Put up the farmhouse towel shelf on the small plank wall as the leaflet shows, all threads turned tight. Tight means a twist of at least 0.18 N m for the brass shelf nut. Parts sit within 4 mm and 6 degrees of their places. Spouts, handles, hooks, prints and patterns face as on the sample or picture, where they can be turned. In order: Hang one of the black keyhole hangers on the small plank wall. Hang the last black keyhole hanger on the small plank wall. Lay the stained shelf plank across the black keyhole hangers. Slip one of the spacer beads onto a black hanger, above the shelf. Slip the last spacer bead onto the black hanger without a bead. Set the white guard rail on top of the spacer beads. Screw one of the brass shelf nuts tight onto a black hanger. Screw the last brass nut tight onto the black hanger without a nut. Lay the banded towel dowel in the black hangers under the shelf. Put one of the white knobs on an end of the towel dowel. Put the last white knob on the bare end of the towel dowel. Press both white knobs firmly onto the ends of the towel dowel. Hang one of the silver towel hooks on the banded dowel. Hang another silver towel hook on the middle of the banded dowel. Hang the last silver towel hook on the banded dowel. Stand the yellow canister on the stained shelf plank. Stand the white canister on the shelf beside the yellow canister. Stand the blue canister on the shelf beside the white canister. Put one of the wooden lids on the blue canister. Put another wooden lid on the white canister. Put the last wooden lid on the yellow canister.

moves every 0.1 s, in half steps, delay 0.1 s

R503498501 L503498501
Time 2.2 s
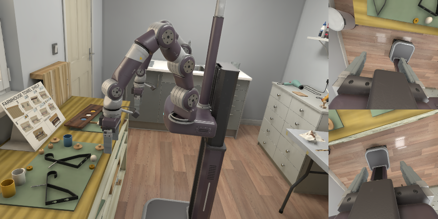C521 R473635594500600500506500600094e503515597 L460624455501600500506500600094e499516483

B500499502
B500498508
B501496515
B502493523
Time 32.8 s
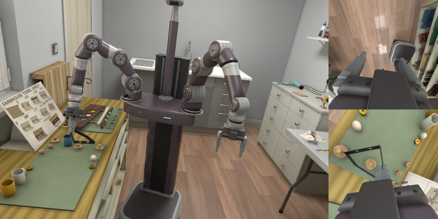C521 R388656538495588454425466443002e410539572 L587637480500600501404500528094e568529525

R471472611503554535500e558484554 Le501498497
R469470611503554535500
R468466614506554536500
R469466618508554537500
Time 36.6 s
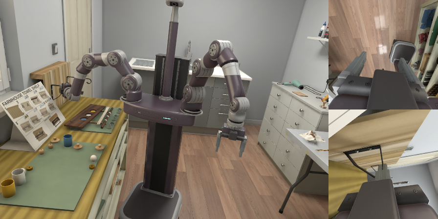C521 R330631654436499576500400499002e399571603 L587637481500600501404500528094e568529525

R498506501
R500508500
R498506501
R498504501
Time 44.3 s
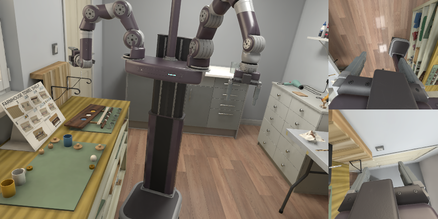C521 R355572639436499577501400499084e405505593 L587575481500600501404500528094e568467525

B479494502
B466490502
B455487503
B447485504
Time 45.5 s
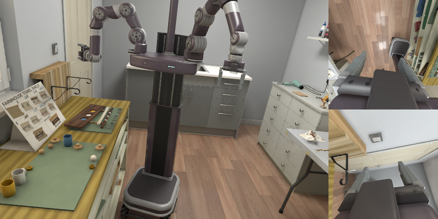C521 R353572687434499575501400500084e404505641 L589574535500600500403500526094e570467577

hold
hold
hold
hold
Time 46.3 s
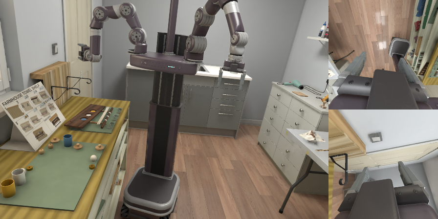C521 R354572687434499575501400499084e405505642 L590575534500600501403500526094e570467578

R504510494497496497500
R509524489494490494500
R514546479490482489500
R518568467484474484500
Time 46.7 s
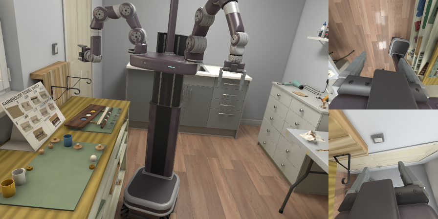C521 R354574685431502573498400501084e405506642 L590575534500600501403500526094e570467578

R525586456479468480500
R531598448475464475500
R534606444472462473500
R536608442473464475500
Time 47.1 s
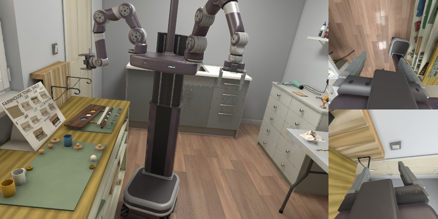C521 R359592676419523554482403513084e405511645 L590575534500600501403500526094e570467578

R537608441471466476500
R538606443473468475500
R541606444478472465500
R543608446482478453500
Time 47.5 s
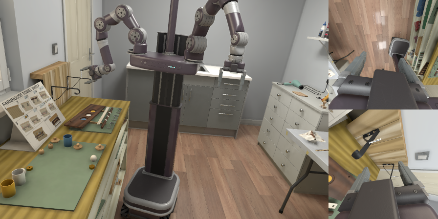C521 R367616663415546526460412525084e404523651 L590575534500600501403500526094e570467578

R544604449487482447500
R544602449491482442500
R537600454493484441500
R529598459495484441500
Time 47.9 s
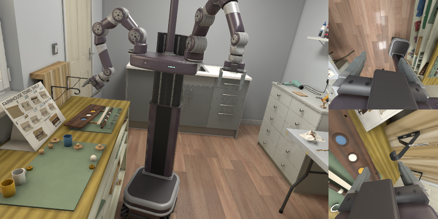C521 R376640652436576509427436524084e401528649 L590575534500600501403500526094e570467578

R509592470495486441500
R487586479496488442500
R472572490498492448500
R465556497498496456500
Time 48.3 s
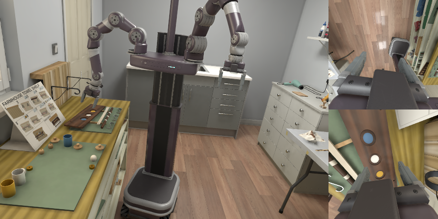C521 R378661645474596501405474516084e394537644 L590575534500600501403500526094e570467578

R473538501498498469500
R485522501500498481500e504534499
R496506499499500492500
R502498499499500498500
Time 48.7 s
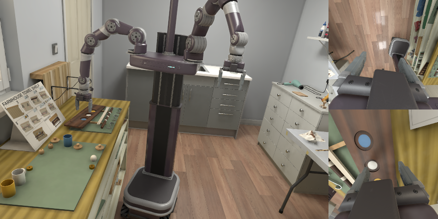C521 R371671644498600500401498514084e392547643 L589575534500600501403500526094e570467578

R503498501
hold
hold
hold
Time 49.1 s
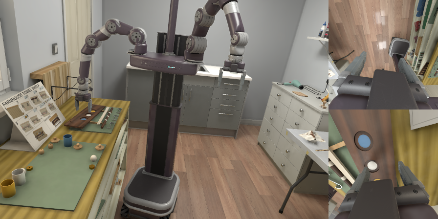C521 R371671644499600500401499514084e392547643 L590575534500600501403500526094e570467578

R503514501
R503528503
R503528501
R503520501500500500500
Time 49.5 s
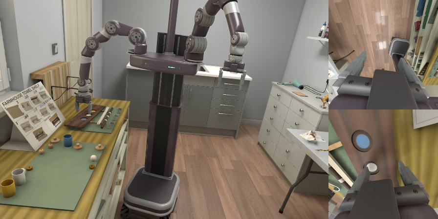C521 R371675644499600500401499514084e392551643 L590575534500600501403500526094e570467578

R501512502
R500506500
hold
hold
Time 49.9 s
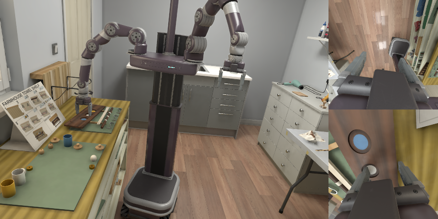C521 R371678644500600500401499514084e393554643 L589575534500600501403500526094e570467578

hold
R503498501500500500460
R503498501500500500460
R503500501500500500460
R500500500500500500490
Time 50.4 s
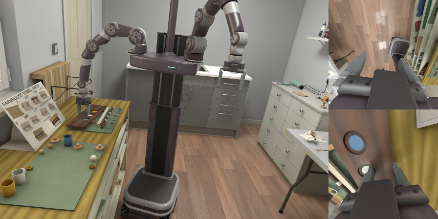C521 R372678644500600500401500514055e393554643 L589575534500600501403500526094e570467578

R500500500500500500490
R501500502500500500490
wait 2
R502496499
R504490499
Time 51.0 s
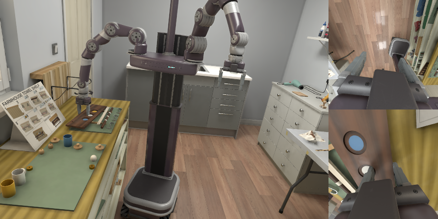C521 R371678644500600500401500514055e393554643 L590575534500600501403500526094e570467578

R504478501
R506466500500502500500
R516456503499508498500
R524454509499518498500
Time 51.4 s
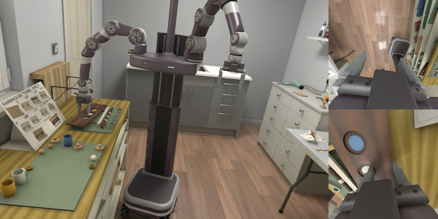C521 R372674644499600500401499515055e392550643 L589575534500600501403500526094e570467578

R533458516499532498500
R542466524500544500500
R545472529500552500500e519472525 Le500498500
R549476532499558498500e534478527 Le500498500
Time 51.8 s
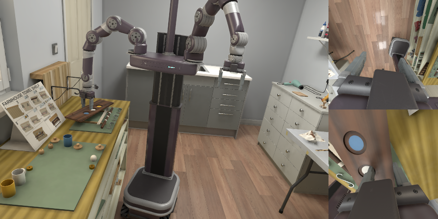C521 R379666647499600500407499538055e393540646 L589575534500600501403500526094e570467578

R551476532499560498500e539480527 Le500500500
R550478530499560498500
R550478530499560498500
R548478530500560500500e509478533 Le501500502
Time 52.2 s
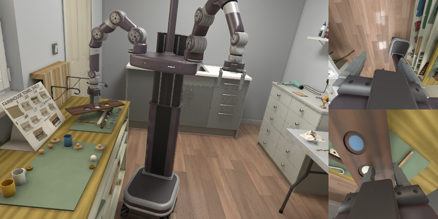C521 R389661655499600500435499576055e400535653 L589575534500600501403500526094e570467578

R545478529500560500500e502478537 Le500502500
R545480527499560498500
R545480527499560498500
R545480527499560498500
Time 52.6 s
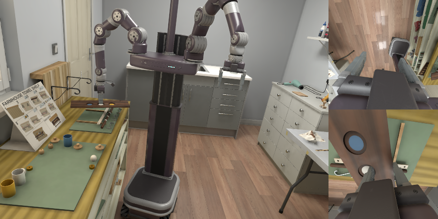C521 R399657661499600501476499597055e403530660 L589575534500600501403500526094e570467578

R545478527500560500500
R543480528500558500500
R542480526499560498500
R540480525499560498500
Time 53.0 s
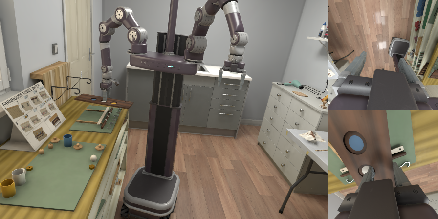C521 R409653668499600501523500597055e409526668 L590575534500600501403500526094e570467578

R535478524500560500500
R527476523500558500500
R516470522500558500500
R506462519500560500500
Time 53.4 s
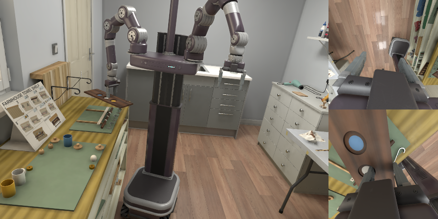C521 R416648673500600501565500576055e414522674 L590575534500600501403500526094e570467578

R492456515500560500500
R479450513498560501500
R468446511498558501500e492450496 Le500502500
R461440509500560500500e478444497 Le500504500
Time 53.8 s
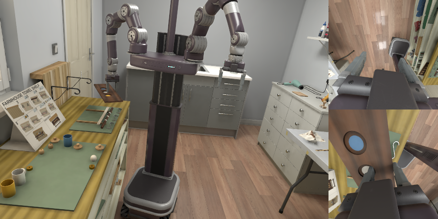C521 R415639677500600500593500537055e417513675 L590575534500600501403500526094e570467578

R447434507501552502500e475438489 Le500504500
R434428505501536502500
R424422506500520500500
R418420508500500500500
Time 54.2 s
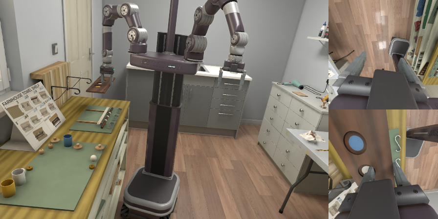C521 R403625678500600500600500498055e412499673 L589575534500600501403500526094e570467579

R413430516501490502500
R410448526501492502500
R409472537501496502500
R408492547
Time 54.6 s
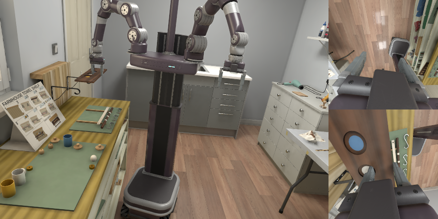C521 R385610681500600500600500500055e410490668 L590575534500600501403500526094e570467579

R410506547
R415510537
R423508521
R432506510
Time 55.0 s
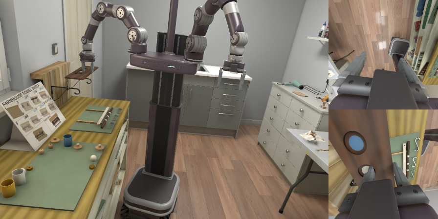C521 R365611690501600499600499500055e403499671 L589574534500600501403500526094e570467579

R435504502
R437504500
R439504499
R446504501
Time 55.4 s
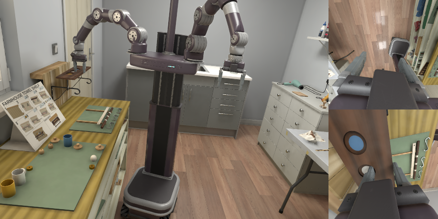C521 R350613691501600500600499500055e396509670 L589575534500600501403500526094e570467579

R460502501
R475498500
R487496500501502502500
hold
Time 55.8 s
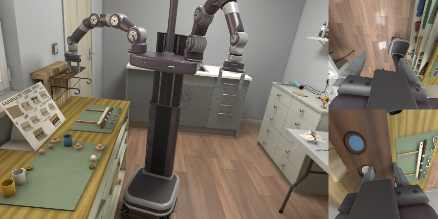C521 R340614692500600500600500501055e392516670 L589574534500600501403500526094e570467579

hold
hold
hold
hold
hold
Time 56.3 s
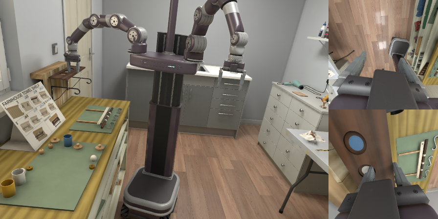C521 R339614692500600500600500500055e392517670 L589575534500600501403500526094e570467579

R504496499
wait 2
R502494499
hold
R502496499
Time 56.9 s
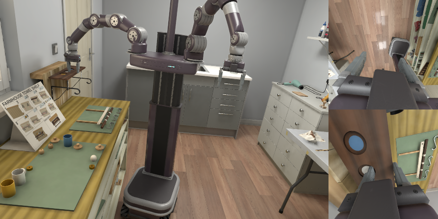C521 R340614691500600500600500500055e392516670 L589575534500600501403500526094e570467579

R502498499
R502498499
R500500500499500503500
R500502500
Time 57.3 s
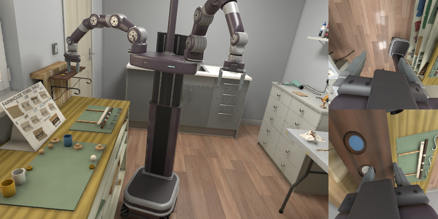C521 R339614691500600500600500500055e392517670 L589575534500600501403500526094e570467579

R500504500498500501500
R498504501
R500504500499500503500
R502504499
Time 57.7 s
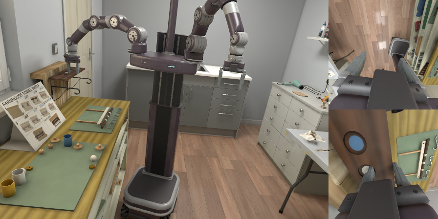C521 R339616692500600499600500500055e391519670 L589575534500600501403500526094e570467579

R501502497
R501500497
R501500497
R503500497
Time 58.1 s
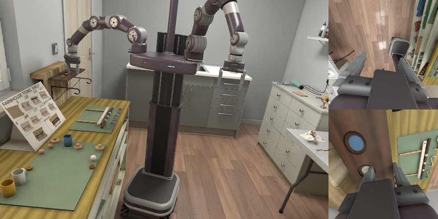C521 R339617691499600498600501500055e391520670 L589575534500600501403500526094e570467579

R501500497
R502502499502500499500
R503504501
R501504502503498501500
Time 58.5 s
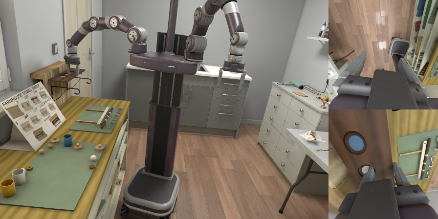C521 R339619691500600499600500500055e391521670 L589575534500600501403500526094e570467579

R502506499
R502508499501500502500
R502506499
R502506499
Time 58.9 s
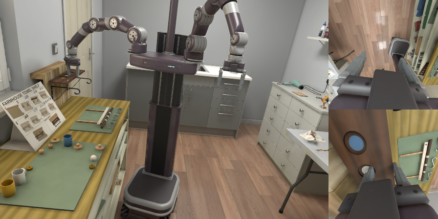C521 R339621691499600500600501500055e391523670 L589575534500600501403500526094e570467579

R502506499
R502506499
R502506499
R502508499
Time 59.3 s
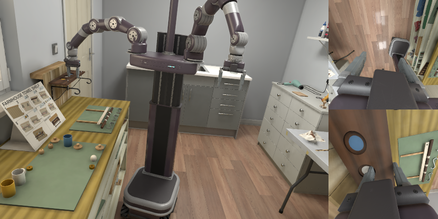C521 R339624691500600500600500500055e391524670 L589575534500600501403500526094e570467579

R502506499
R502506499
R502508499
R502508499
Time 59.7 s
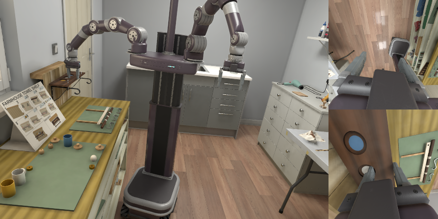C521 R339626691500600500600500500055e390527670 L589575534500600501403500526094e570467579

R501506502
R503506501
R502506499
R502506499
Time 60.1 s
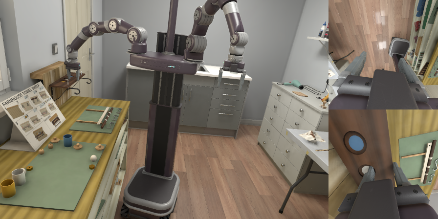C521 R339629691499600500600501500055e390529670 L589575534500600501403500526094e570467579

R502506499
R502506499
R502506499
R500504500
